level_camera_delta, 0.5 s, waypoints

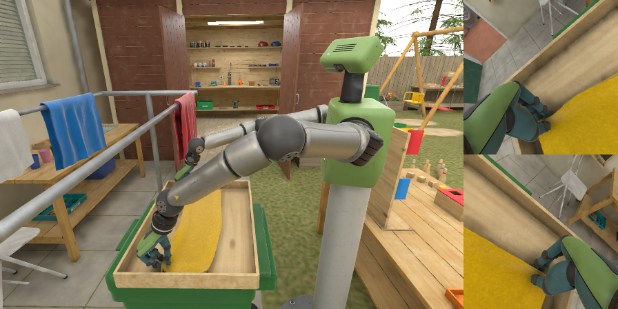R -204 554 981, 27 96 0, -96 27 2, 2, tips 16 33 125, 25 50 126, 9 51 125, -11 43 56, -22 42 51. L -213 554 561, 26 97 -1, 97 -26 -3, 2, tips 15 -31 125, 25 -47 125, 5 -50 125, -10 -43 56, -22 -41 51. Camera 1473, 0 36 93, 100 1 0

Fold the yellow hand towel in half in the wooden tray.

R504495500500500501498t501525490i495489495m497489494r500500500l501499500 L504496500500499500498t503473490i496510496m500510495r500500500l501500501
